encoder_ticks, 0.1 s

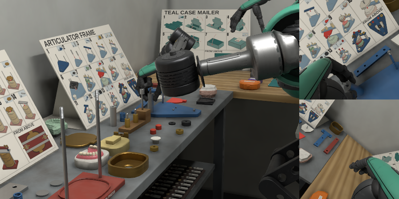R joints -30 60 83 121 87 -97 1, 328 -498 231, 0 0 -100, 100 0 0, 96, tips 15 -12 123, 21 106 124, 4 106 125, -13 107 122, -28 104 102. L joints 86 21 -81 102 40 -87 77, 542 -32 66, 3 -1 -100, -100 1 -3, 11, tips 15 -34 124, 24 -59 125, 6 -60 125, -10 -43 56, -22 -41 51. Torso joints 198. Base. Camera -33 1378 479, 37 -89 -27, -93 -38 -1
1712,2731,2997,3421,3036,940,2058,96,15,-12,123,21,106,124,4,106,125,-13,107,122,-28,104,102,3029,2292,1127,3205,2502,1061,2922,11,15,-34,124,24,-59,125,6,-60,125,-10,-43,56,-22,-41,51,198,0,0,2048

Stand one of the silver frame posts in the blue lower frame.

1712,2730,2999,3423,3037,938,2058,96,15,-12,123,21,106,124,4,106,125,-13,107,122,-28,104,102,3027,2298,1126,3224,2501,1051,2931,0,15,-42,121,22,-51,122,6,-54,123,-10,-43,56,-21,-41,51,198,0,0,2048
